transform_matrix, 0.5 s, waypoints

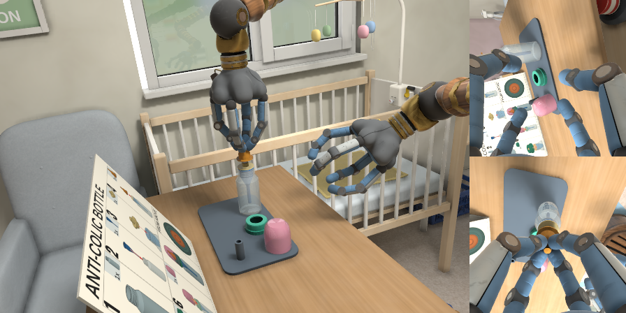R 695 -567 198, 0 0 -100, -69 72 0, 7, tips 0 -15 179, 14 0 179, 0 12 179, -13 0 179. L 544 -445 106, 65 -50 -57, -75 -32 -58, 78, tips 0 35 179, 62 0 179, 0 -62 179, -35 0 179. Camera 1083 145 497, -42 -83 -38, -86 49 -12
right matrix: -0.720 -0.694 0.004 0.695 -0.694 0.720 -0.002 -0.567 -0.002 -0.004 -1.000 0.198; gripper: 0.007; thumb: 0.000 -0.015 0.179; index: 0.014 0.000 0.179; middle: 0.000 0.012 0.179; ring: -0.013 0.000 0.179
left matrix: -0.108 -0.751 0.651 0.544 -0.807 -0.316 -0.499 -0.445 0.581 -0.579 -0.572 0.106; gripper: 0.078; thumb: 0.000 0.035 0.179; index: 0.062 0.000 0.179; middle: 0.000 -0.062 0.179; ring: -0.035 0.000 0.179

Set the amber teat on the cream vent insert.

right matrix: -0.720 -0.694 -0.002 0.694 -0.694 0.720 0.008 -0.570 -0.004 0.007 -1.000 0.193; gripper: 0.000; thumb: 0.000 -0.010 0.177; index: 0.008 0.000 0.175; middle: 0.000 0.004 0.175; ring: -0.007 0.000 0.175
left matrix: -0.109 -0.751 0.651 0.543 -0.807 -0.316 -0.499 -0.445 0.580 -0.580 -0.572 0.106; index: 0.062 0.000 0.178; middle: 0.000 -0.062 0.178
